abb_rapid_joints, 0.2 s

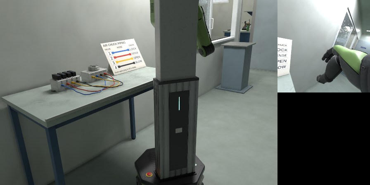R joints -10 22 138 -60 41, 479 -217 1135, 56 14 -82, 81 -32 50, 57, tips 15 11 124, 24 83 125, 6 83 125, -10 40 66. Torso joints 871. Base. Camera -1384 558 1343, 92 -23 -32, -26 -97 -4
MoveAbsJ [-9.9,22.1,138.5,-60.3,41.4], vmax, fine, tool0;
g_MoveTo 56.8;
Set_thumb [15.1,10.9,124.3];
Set_index [23.7,82.5,125.3];
Set_middle [5.9,83.0,125.1];
Set_ring [-9.9,40.3,65.6];
Set_torso [871.5];
Set_base [0.0,0.0,0.0];

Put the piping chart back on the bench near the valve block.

g_MoveTo 57.1;
Set_thumb [15.3,10.6,124.3];
Set_index [23.7,82.7,125.3];
Set_middle [5.9,83.1,125.1];
Set_ring [-9.9,40.3,65.7];
Set_base [14.5,0.8,6.6];
